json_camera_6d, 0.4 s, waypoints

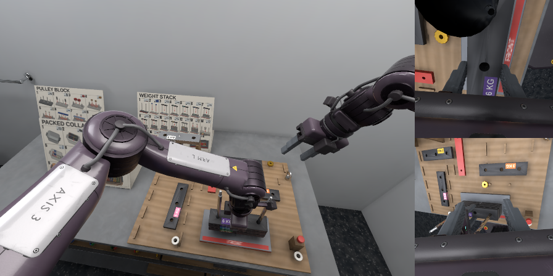R 261 45 534, -34 53 78, 93 31 19, 58. L 98 283 625, 1 65 76, -14 75 -64, 50. Base. Camera 762, 0 -71 -70
{"right": {"position": [0.261, 0.045, 0.534], "rotation": [0.142, -0.787, 0.601, 0.931, 0.313, 0.188], "gripper": 0.058}, "left": {"position": [0.098, 0.283, 0.625], "rotation": [0.990, 0.096, -0.100, -0.138, 0.753, -0.643], "gripper": 0.050}, "base": [0.000, 0.000, 0.000]}

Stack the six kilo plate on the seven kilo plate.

{"right": {"position": [0.260, 0.045, 0.534], "rotation": [0.142, -0.787, 0.601, 0.931, 0.312, 0.188], "gripper": 0.058}, "left": {"position": [0.098, 0.283, 0.624], "rotation": [0.989, 0.096, -0.112, -0.146, 0.752, -0.643], "gripper": 0.065}, "base": [0.000, 0.000, 0.000]}
